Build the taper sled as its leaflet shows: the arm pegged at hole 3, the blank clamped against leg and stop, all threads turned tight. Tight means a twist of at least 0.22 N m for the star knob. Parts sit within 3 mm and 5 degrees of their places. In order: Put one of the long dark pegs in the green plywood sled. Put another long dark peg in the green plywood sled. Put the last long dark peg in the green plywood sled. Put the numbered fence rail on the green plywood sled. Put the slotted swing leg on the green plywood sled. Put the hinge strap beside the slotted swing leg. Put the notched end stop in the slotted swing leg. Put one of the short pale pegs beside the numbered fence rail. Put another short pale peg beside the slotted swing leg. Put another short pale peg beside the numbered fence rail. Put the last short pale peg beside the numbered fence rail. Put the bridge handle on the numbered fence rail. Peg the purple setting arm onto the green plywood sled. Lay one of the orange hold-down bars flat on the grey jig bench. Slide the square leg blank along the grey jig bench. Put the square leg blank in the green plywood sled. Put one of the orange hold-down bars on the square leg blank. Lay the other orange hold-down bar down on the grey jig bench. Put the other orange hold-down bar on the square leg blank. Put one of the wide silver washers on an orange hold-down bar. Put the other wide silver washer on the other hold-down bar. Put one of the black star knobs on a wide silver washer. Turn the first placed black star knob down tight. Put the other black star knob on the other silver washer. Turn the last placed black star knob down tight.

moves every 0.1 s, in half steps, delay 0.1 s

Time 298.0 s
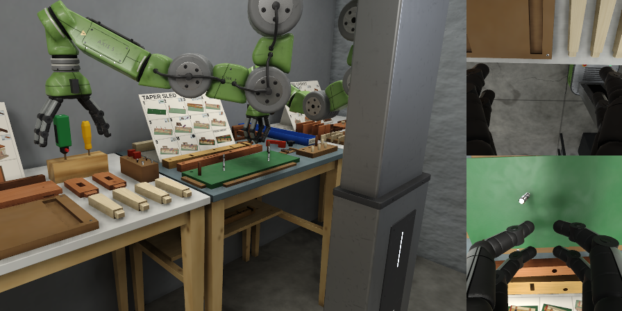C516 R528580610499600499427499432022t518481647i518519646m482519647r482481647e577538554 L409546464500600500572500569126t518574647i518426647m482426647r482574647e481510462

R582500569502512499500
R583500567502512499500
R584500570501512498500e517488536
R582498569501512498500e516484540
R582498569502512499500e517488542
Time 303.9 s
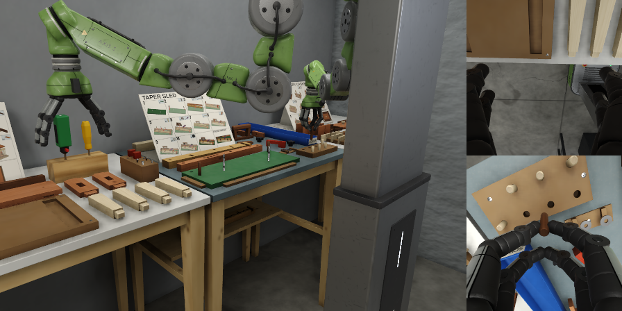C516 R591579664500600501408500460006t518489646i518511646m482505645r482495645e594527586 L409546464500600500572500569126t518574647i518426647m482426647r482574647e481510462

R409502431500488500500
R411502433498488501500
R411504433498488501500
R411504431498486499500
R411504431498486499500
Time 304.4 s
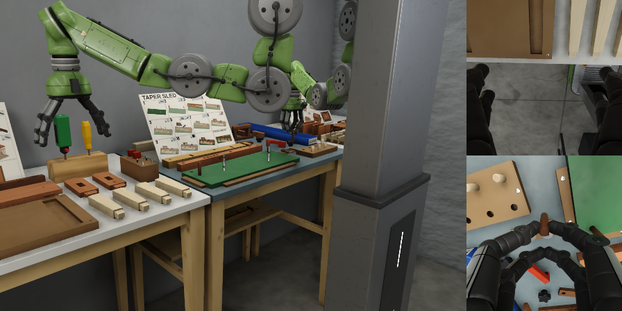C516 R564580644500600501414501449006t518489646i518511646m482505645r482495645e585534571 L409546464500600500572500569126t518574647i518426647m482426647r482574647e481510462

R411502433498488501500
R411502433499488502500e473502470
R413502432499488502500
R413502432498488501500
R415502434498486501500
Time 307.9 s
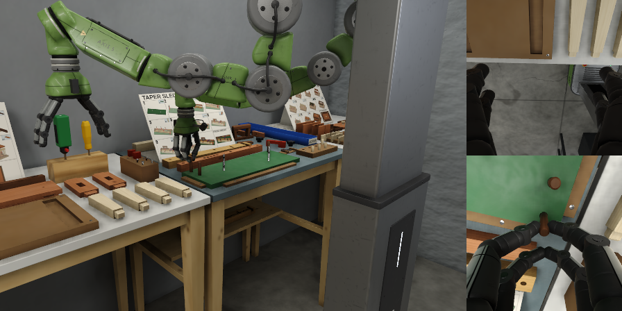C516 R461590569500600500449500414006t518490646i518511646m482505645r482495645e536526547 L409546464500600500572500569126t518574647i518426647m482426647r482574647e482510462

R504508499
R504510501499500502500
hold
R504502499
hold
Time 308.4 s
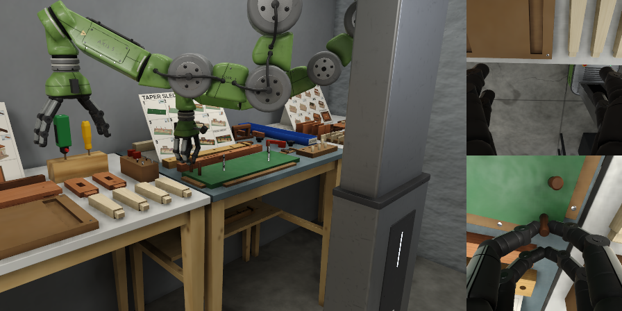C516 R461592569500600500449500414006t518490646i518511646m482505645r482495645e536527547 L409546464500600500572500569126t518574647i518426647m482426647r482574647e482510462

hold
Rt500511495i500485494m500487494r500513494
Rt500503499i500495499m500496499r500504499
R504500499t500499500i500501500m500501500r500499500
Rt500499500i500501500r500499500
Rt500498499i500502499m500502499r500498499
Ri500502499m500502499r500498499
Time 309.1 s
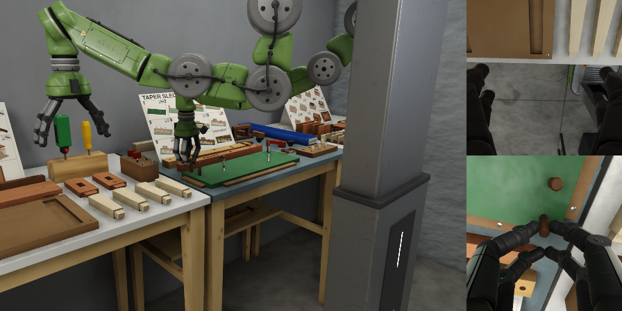C516 R462592569500600500449500414010t518488647i518513647m482507646r482493646e536527547 L409546464500600500572500569126t518574647i518426647m482426647r482574647e482510462

Rt500494500i500506500m500508500r500492500
R504494501t500489500i500511500m500514501r500485501
R504480501t500486500i500513500m500518501r500482501
R504462501500502500500t500491500
R509450511499512502500
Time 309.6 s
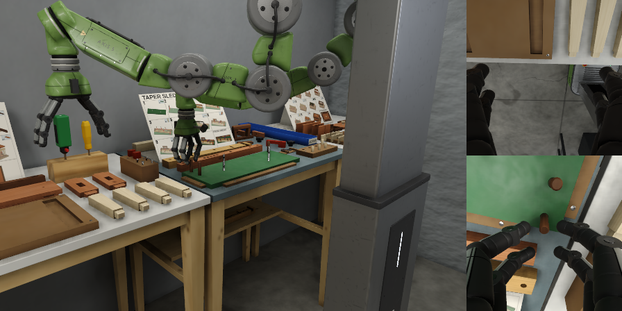C516 R462591569500600500449500414030t518477646i518523646m482520646r482480646e536527547 L409546464500600500572500569126t518574647i518426647m482426647r482574647e482510462

R518452524501528502500
R527472543501548504500
R536494558498562508500
R540508563498570508500
R540512565498572508500
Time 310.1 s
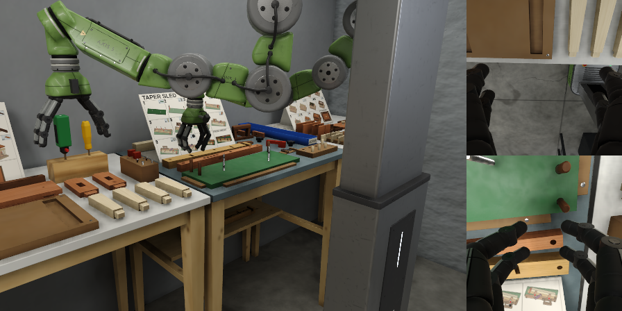C516 R468583579495600500419496442040t518473646i518528646m482528646r482473646e542529551 L409546464500600500572500569126t518574647i518426647m482426647r482574647e482510462

R540512563500570508500
R540512563500570508500
R539512561500572508500
R540512563500572508500
R540512563500570508500
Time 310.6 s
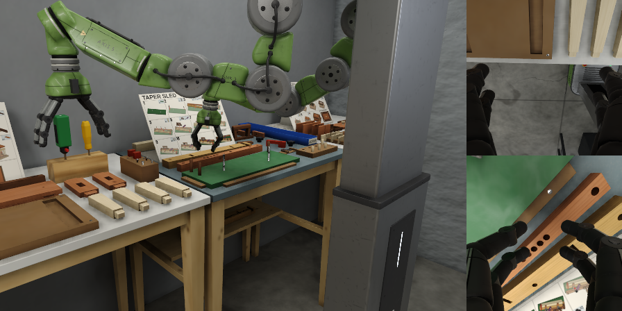C516 R478586597489599505401488507040t518473646i518528646m482528646r482473646e551536556 L409546464500600500572500569126t518574647i518426647m482426647r482574647e482510462

R538512563500570508500
R539514561500570508500
R536514556500564508500
R526520541500546506500
R516522523501528502500
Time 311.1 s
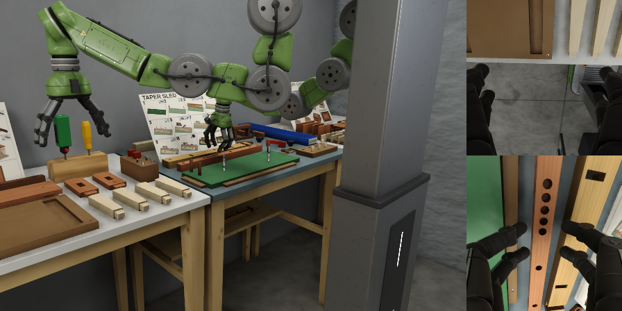C516 R486590613487598511422482560040t518473646i518528646m482528646r482473646e557539560 L409546464500600500572500569126t518574647i518426647m482426647r482574647e481510462

R508514509502512501500
hold
R502500499
hold
R504502499
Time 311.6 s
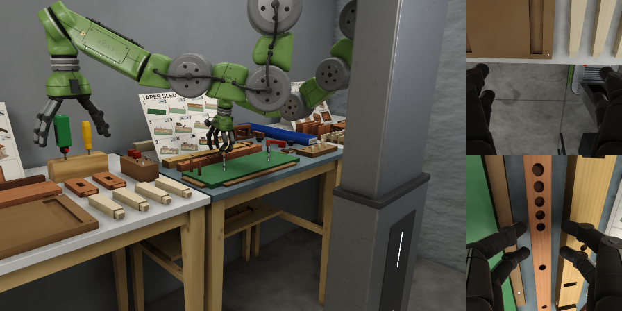C516 R488593616487598514431481570040t518473646i518528646m482528646r482473646e557540560 L409546464500600500572500569126t518574647i518426647m482426647r482574647e481510462

R504514499499500502500
R505528497
R502532499
R502528499
R502516499
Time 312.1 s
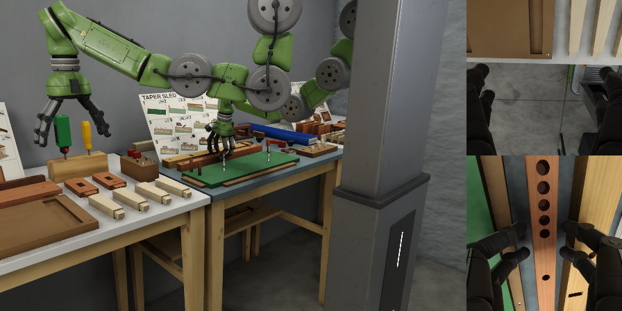C516 R488599616487598514431481570040t518473646i518528646m482528646r482473646e558541560 L409546464500600500572500569126t518574647i518426647m482426647r482574647e481510462

hold
hold
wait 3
R506498502
hold
hold
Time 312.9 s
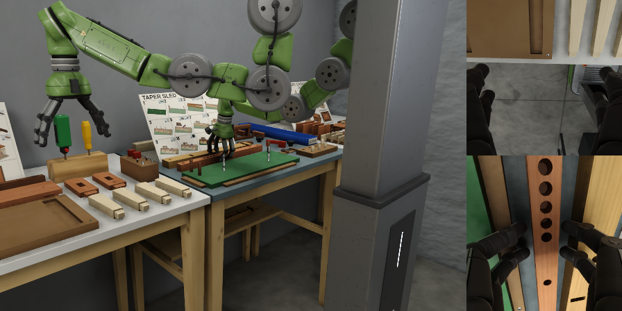C516 R489601616486598514431481570040t518473646i518528646m482528646r482473646e558542560 L409546464500600500572500569126t518574647i518426647m482426647r482574647e481510462

hold
Rt500504500i500496500m500496500r500504500
hold
Rt500504500i500496500m500496500
Rt500504500i500496500m500496500r500504500
Rt500504500i500496500m500496500r500504500
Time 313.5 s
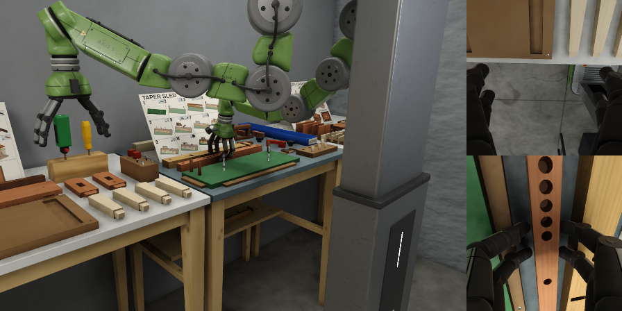C516 R489601616486598514431481570032t518477646i518524646m482524646r482476646e559542560 L409546464500600500572500569126t518574647i518426647m482426647r482574647e481510462

Rt500504500i500496500m500501500r500504500
Rt500499500i500501500r500504500
Rt500505499i500492498m500491498r500507498
Rt500515494i500476491m500476492r500521492
Rt500524489i500464483m500464483r500533483
Rt500526487i500463481m500463481r500536480
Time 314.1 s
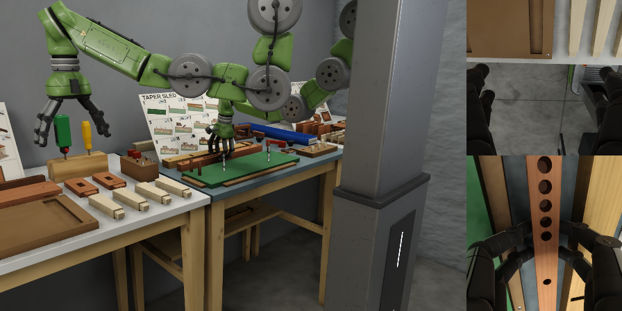C516 R489601616486598514431481570025t518480646i518521646m482521646r482480646e559542560 L409546464500600500572500569126t518574647i518426647m482426647r482574647e481510462

hold
Rt500525488i500465482m500465482
Rr500535481
hold
R502490501
R502476501
R502452501
R502430499
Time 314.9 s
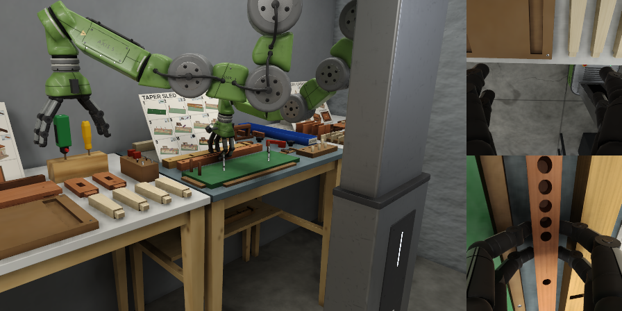C516 R489600616487598513431481570024t518481646i518521646m482521646r482481646e559542560 L409546464500600500572500569126t518574647i518426647m482426647r482574647e481510462

R502416499
R502410499
R502408499
R502414501
R502428501
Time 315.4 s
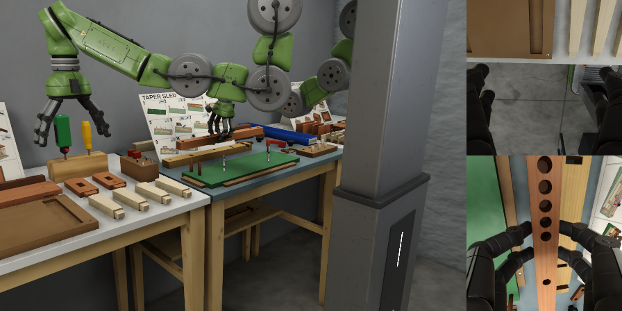C516 R489577615486598514431480570024t518481646i518521646m482521646r482481646e557537561 L409546464500600500572500569126t518574647i518426647m482426647r482574647e481510462

R502448501
R502470501
R502486499
hold
hold
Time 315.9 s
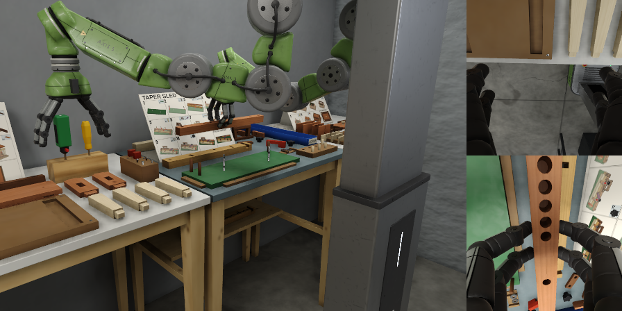C516 R489566616486598514431481570024t518481646i518521646m482521646r482481646e554533563 L409546464500600500572500569126t518574647i518426647m482426647r482574647e481510462

hold
B502498500
B506491500
B513481500
R506500508 B520471500
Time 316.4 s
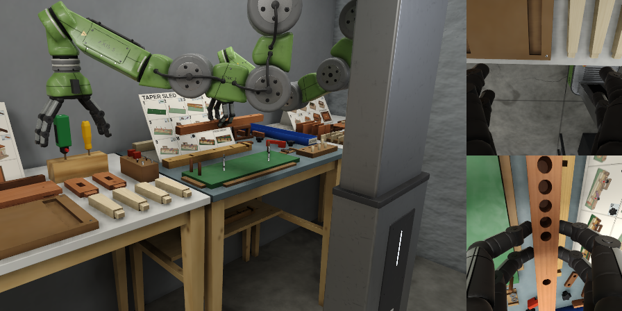C516 R489565617487598514431481570024t518481646i518521646m482521646r482481646e554533565 L409547466501600501572499569126t518574647i518426647m482426647r482574647e482510464

B526462500
B531455501
B534451501
B535449500
B536448500
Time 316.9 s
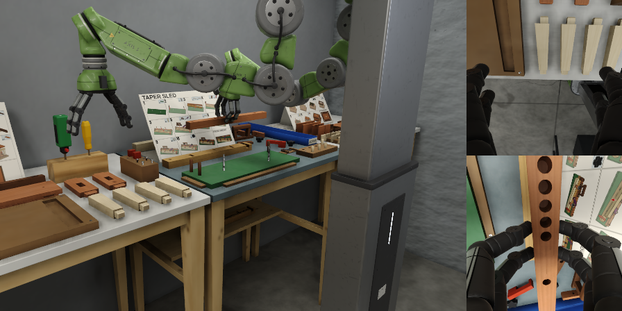C516 R495566647486598513431481570024t518481646i518521646m482521646r482481646e560533591 L415546495500600500572500569126t518574647i518426647m482426647r482574647e487510490

B535449501
B533452501
B529458500
B525465500
B519473500
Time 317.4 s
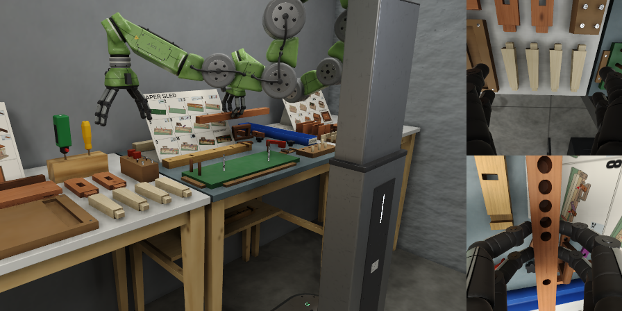C516 R501566678486598513431481570024t518481646i518521646m482521646r482481646e566533622 L422546526500600500572500569126t518574647i518426647m482426647r482574647e494510521

B512483500
B505492500
hold
hold
hold
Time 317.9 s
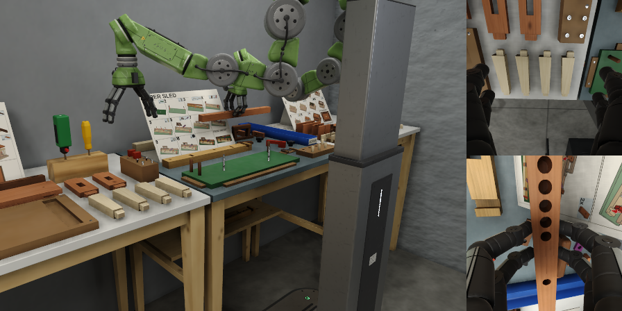C516 R503566684486598513431481569024t518481646i518521646m482521646r482481646e568533632 L423546532500600500572500569126t518574647i518426647m482426647r482574647e496510531

hold
hold
hold
hold
hold
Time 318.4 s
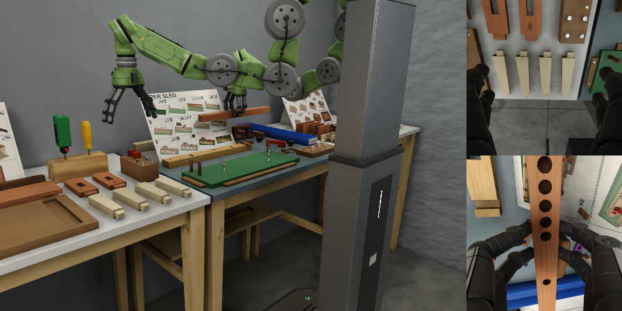C516 R502566685486598513431481570024t518481646i518521646m482521646r482481646e568533632 L423546533500600500572500569126t518574647i518426647m482426647r482574647e496510531

hold
R505486483500498500500
R505478466500494500500
R508486436500490500500
R510498405500486500500
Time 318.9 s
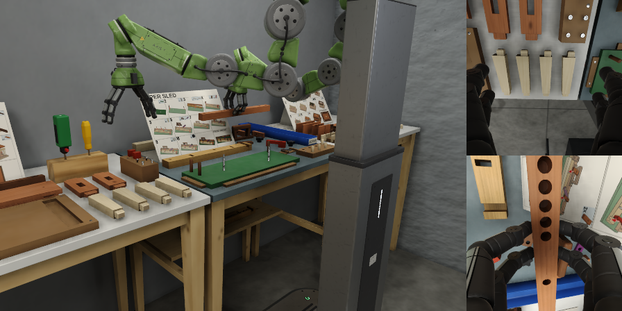C516 R503563679486598513429481567024t518481646i518521646m482521646r482481646e569533630 L423546532500600500572500569126t518574647i518426647m482426647r482574647e496510531

R510504391500484500500
R511504387501482498500
R511506387501482498500
R511506389500480500500
R511506389498476499500
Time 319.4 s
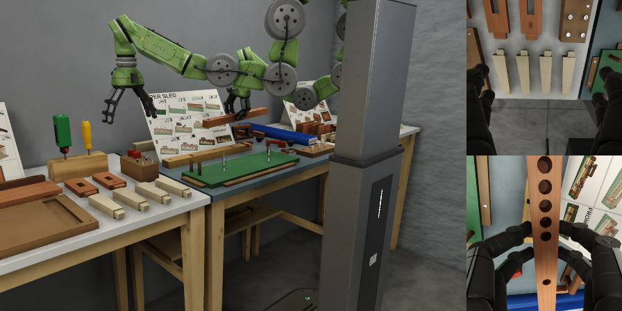C516 R505565649483598512419480555024t518481646i518521646m482521646r482481646e576540615 L423546532500600500572500569126t518574647i518426647m482426647r482574647e496510531

R511506389499474498500
R512506393501468498500
R511506397500464500500
R509504409498462499500
R507502423498460499500
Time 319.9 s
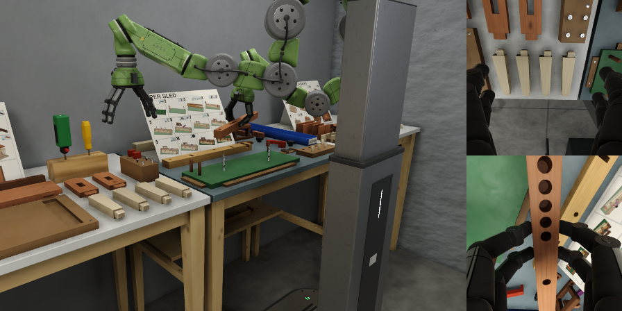C516 R507566622481598508408480533024t518481646i518521646m482521646r482481646e584544604 L423546532500600500572500569126t518574647i518426647m482426647r482574647e496510531

R508502436500460500500
R507502446500462500500
R507500454500462500500
R507500460500462500500
R505500466500462500500
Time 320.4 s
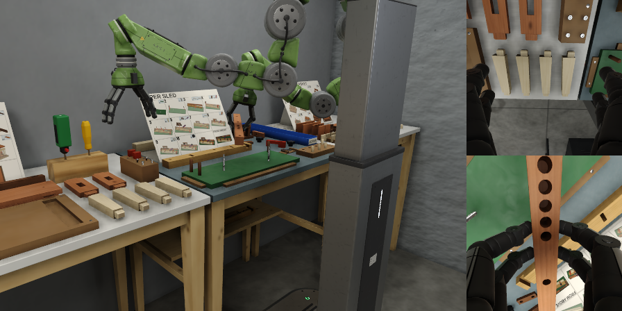C516 R508567604480598500402480493024t518481646i518521646m482521646r482481646e587544600 L423546533500600500572500569126t518574647i518426647m482426647r482574647e496510531

R504500470500460500500
R505500474500462500500
R504500478500462500500
R504498485500462500500
R503498488500462500500
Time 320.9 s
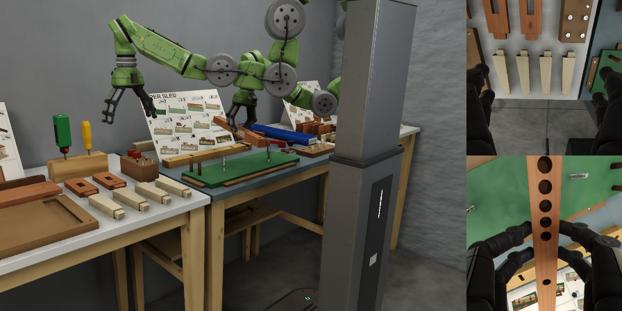C516 R508568597481598494410480462024t518481646i518521646m482521646r482481646e588543599 L423546532500600500572500569126t518574647i518426647m482426647r482574647e496510531

R503498490502462501500
R504498493502462501500
R504496495500462500500
R503498497500462500500
R502498501502462501500
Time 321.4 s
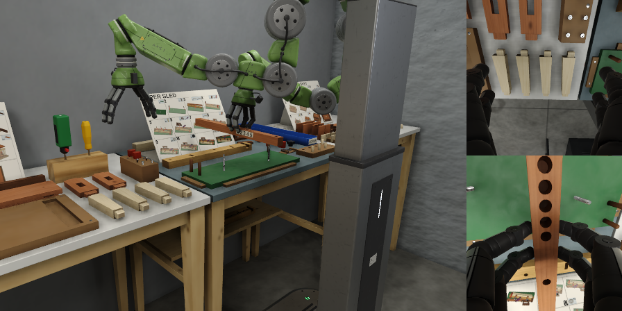C516 R509568594485598488430481431024t518481646i518521646m482521646r482481646e587541600 L423546532500600500572500569126t518574647i518426647m482426647r482574647e496510531

R501498502502462501500
R503496503502462501500
R503496503502462501500
R503496505502462501500
R502496507500462500500
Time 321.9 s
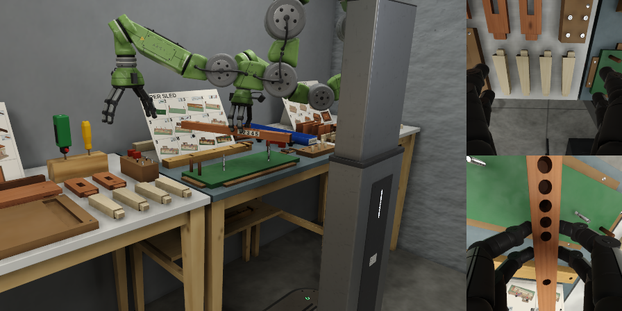C516 R508568595491598485463483409024t518481646i518521646m482521646r482481646e585537600 L423546532500600500572500569126t518574647i518426647m482426647r482574647e496510531

R502496509500462500500
R501498511502462501500
R501498513502464501500
R501496513502464501500
R501494513502462501500
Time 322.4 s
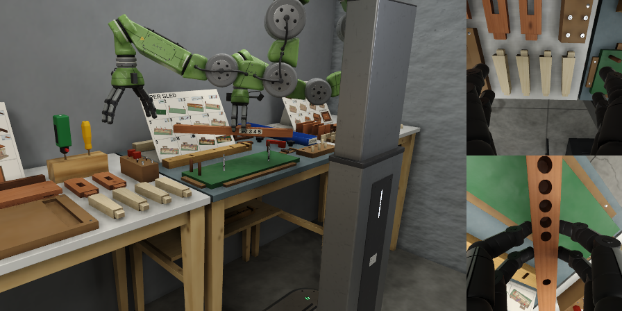C516 R508568598498599483498483401024t518481646i518521646m482521646r482481646e583532601 L423546532500600500572500569126t518574647i518426647m482426647r482574647e496510531

R502496513502462501500
R502496515502462501500
R502498515502462501500
R502498515502462501500
R502500515502462501500
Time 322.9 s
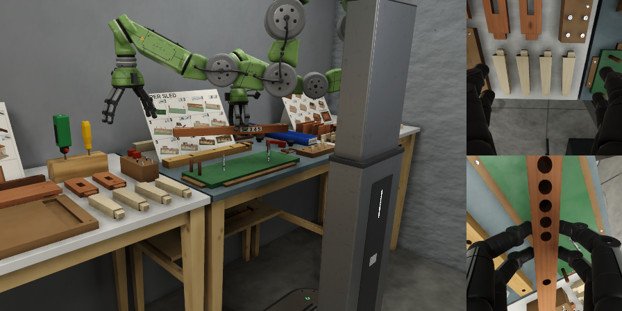C516 R508568602504599485534485407024t518481646i518521646m482521646r482481646e580526602 L423546532500600500572500569126t518574647i518426647m482426647r482574647e496510531

R501506517500462500500
R499516516500462500500
R500534515502466501500e493492502 Le498502499
R502548513502470501500
R504550507501482502500
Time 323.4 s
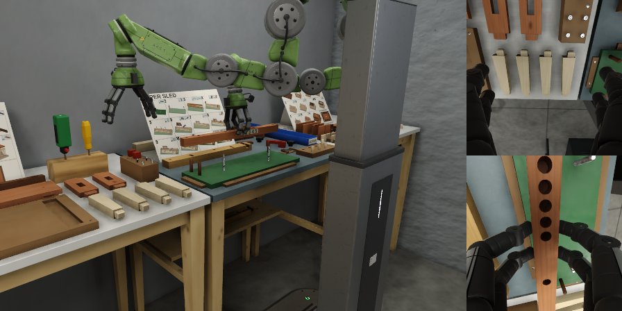C516 R507574606510599489563485424024t518481646i518521646m482521646r482481646e577523603 L423546532500600500572500569126t518574647i518426647m482426647r482574647e496510531

R503542503501492502500
R504522501
hold
hold
R502498499
R502502501498500501500
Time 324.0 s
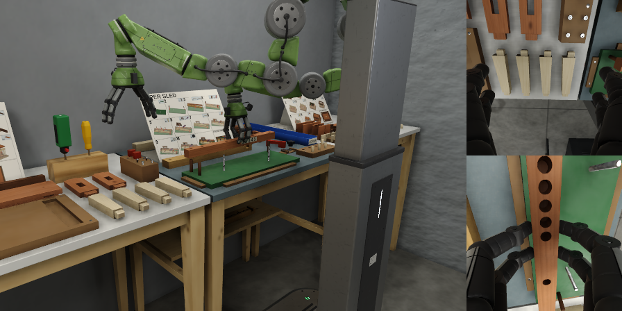C516 R508582607510599490568486428024t518481646i518521646m482521646r482481646e578527603 L423546532500600500572500569126t518574647i518426647m482426647r482574647e496510531

R501506502
R503508505
R503508503
R502508499
R502508499
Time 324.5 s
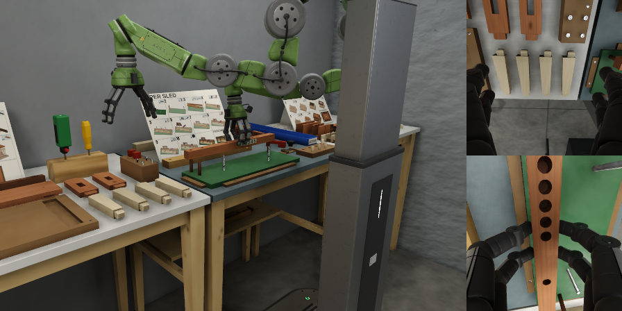C516 R508584607510599489568485428024t518481646i518521646m482521646r482481646e578528603 L423546532500600500572500569126t518574647i518426647m482426647r482574647e496510531

R502508501
R504508501
hold
hold
hold
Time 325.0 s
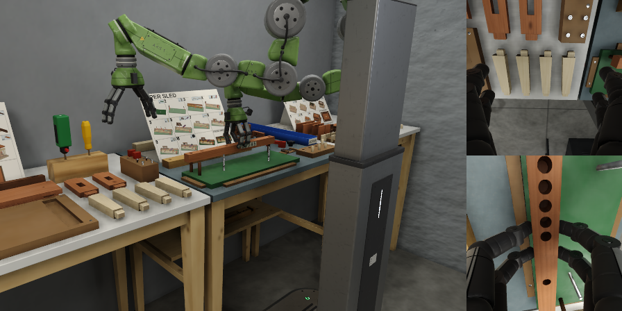C516 R508586607510599489568485428024t518481646i518521646m482521646r482481646e578529603 L423546532500600500572500569126t518574647i518426647m482426647r482574647e496510531

hold
R502508499
R502520499
R502526501
R502524501
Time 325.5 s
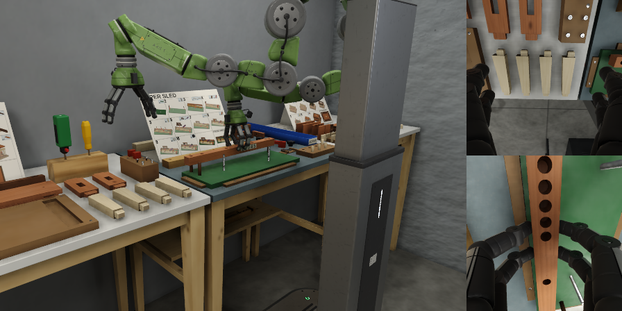C516 R507590607510599489568485428024t518481646i518521646m482521646r482481646e578530603 L423546532500600500572500569126t518574647i518426647m482426647r482574647e496510531

R502524499
R502524499
R504520499
R504514501
hold
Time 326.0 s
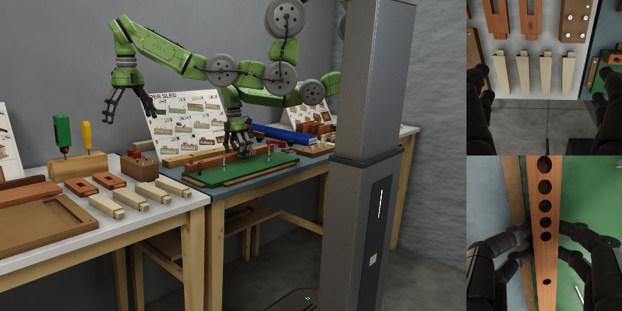C516 R507596607510599489568485429024t518481646i518521646m482521646r482481646e578533603 L423546532500600500572500569126t518574647i518426647m482426647r482574647e496510531

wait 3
R504502499t500513495i500480493m500481493r500519493
Rt500499500i500499500m500499500r500501500
Ri500501500m500501500r500499500
Rt500499500i500501500m500501500r500499500
Rt500499500i500501500m500501500r500499500
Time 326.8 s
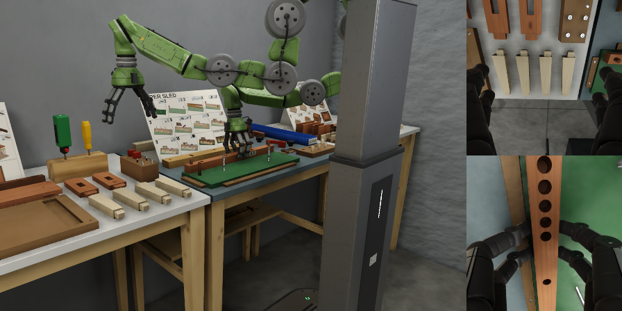C516 R507596607509599489568485428027t518479646i518522646m482522646r482479646e578533603 L423546532500600500572500569126t518574647i518426647m482426647r482574647e496510531

R502500501t500498500i500502500m500502500r500498500
Rt500491500i500509500m500509500r500490500
R502494499t500484500i500514500m500514500r500484500
R504480499t500487500r500487500
R504462501
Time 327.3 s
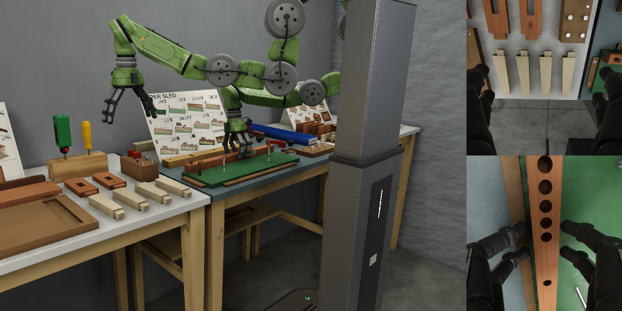C516 R507597607510599489568485428045t518470646i518530647m482531646r482470646e578533603 L423546532500600500572500569126t518574647i518426647m482426647r482574647e496510531

R502452501
R497450503
R471470521504500501500
R442492542507500504500
R422504555508502509500
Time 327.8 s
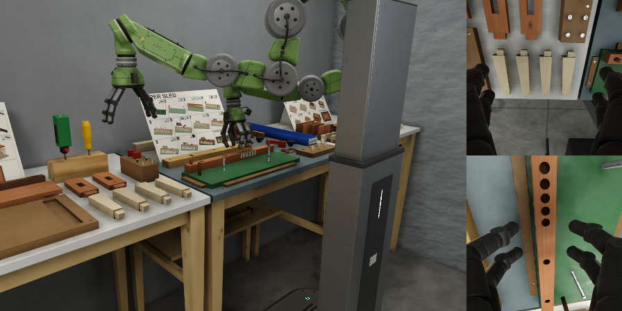C516 R505586609509599490568487428059t518463646i518537646m482537646r482463646e575529604 L423546532500600500572500569126t518574647i518426647m482426647r482574647e496510531

R414508561507502510500
R416508561509502511500
R423508557510502509500
R447516541508502509500
R471522521
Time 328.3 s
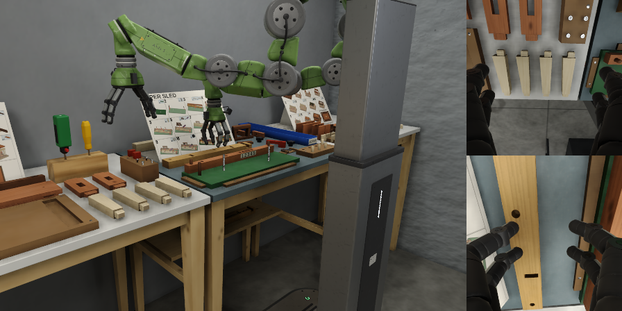C516 R484589624503600496568495427059t518463646i518537646m482538646r482463646e556523611 L423546533500600500572500569126t518574647i518426647m482426647r482574647e496510531

R491516508
hold
hold
R502498501501500502500
hold
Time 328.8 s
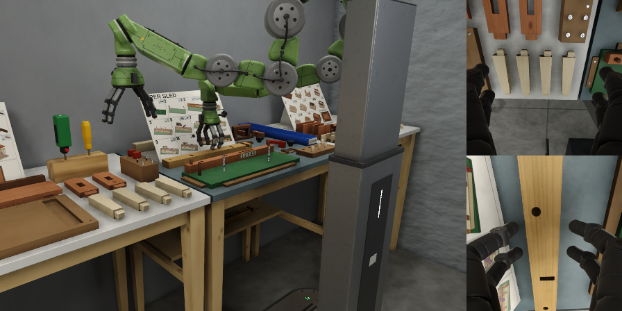C516 R478592628501600499568499426059t518463646i518537646m482538646r482463646e553523612 L423546532500600500572500569126t518574647i518426647m482426647r482574647e496510531

R504502499
R504516501
R501530502
R501532502
R501526502
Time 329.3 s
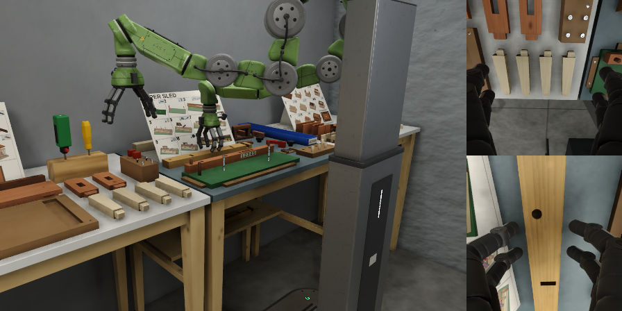C516 R477596628500600499568500426059t518463646i518537646m482538646r482463646e553524612 L423546532500600500572500569126t518574647i518426647m482426647r482574647e496510531

R502516501
hold
hold
hold
Rt500504500i500495500m500495500r500505500
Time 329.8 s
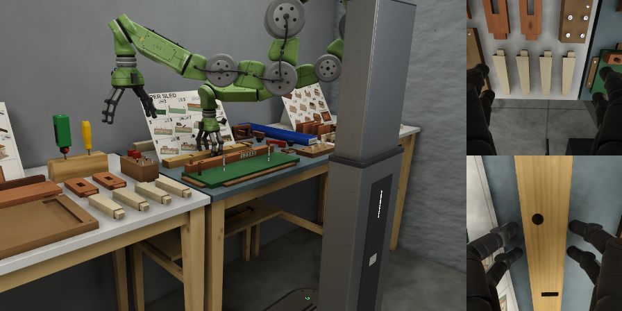C516 R477600629500600499568500426059t518463646i518537646m482538646r482463646e552525612 L423546532500600500572500569126t518574647i518426647m482426647r482574647e496510531

hold
Rt500504500i500495500
Rt500504500i500495500m500496500r500505500
Rt500504500i500500501m500496500
Rt500504500i500501500m500500501r500505500
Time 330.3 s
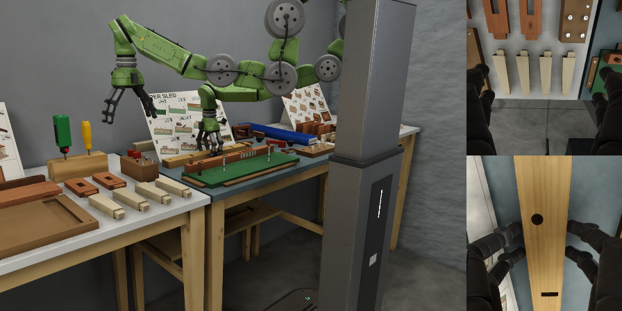C516 R477600629500600499568500426051t518467646i518533646m482534646r482467646e552525612 L423546532500600500572500569126t518574647i518426647m482426647r482574647e496510531

Rt500501501r500500501
Rt500509498i500483496m500485497r500514497
R504498499t500519494i500468489m500468489r500528490
Rt500527490i500459484m500458483r500539483
Ri500461484m500461483
Ri500462485m500461484
hold
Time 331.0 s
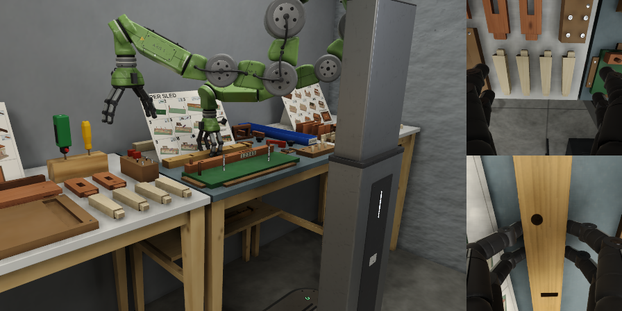C516 R477600629500600500568500426043t518471646i518530646m482531646r482471646e552525612 L423546532500600500572500569126t518574647i518426647m482426647r482574647e496510531

hold
hold
hold
R504494501
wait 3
R502478499
R502460499
R505446495
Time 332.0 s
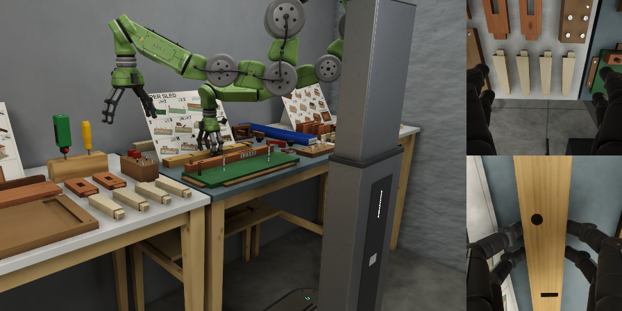C516 R477599629500600500568500426043t518471646i518531646m482531646r482471646e553525612 L423546533500600500572500569126t518574647i518426647m482426647r482574647e496510531

R513440489
R526438474500502500500
R541444458500504500500
R557458439501504498500
R566470429501504498500
